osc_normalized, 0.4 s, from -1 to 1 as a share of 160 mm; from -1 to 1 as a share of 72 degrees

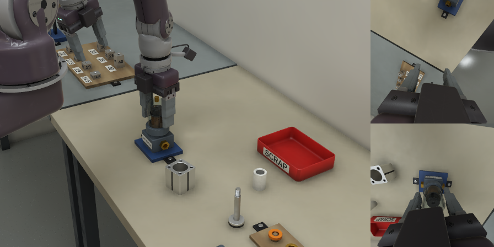R 461 -82 939, 1 0 -100, 8 100 0, 58. L 471 139 1043, 26 -3 -97, -96 10 -26, 60. Base. Camera -362 -850 1587, 66 55 -51, 64 -77 0

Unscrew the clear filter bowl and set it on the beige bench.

[-0.002, 0.003, -0.003, 0.001, 0.001, -0.619, -0.23, 0.000, 0.000, 0.000, 0.000, 0.000, 0.000, -0.28, 0.000, 0.000, 0.000]
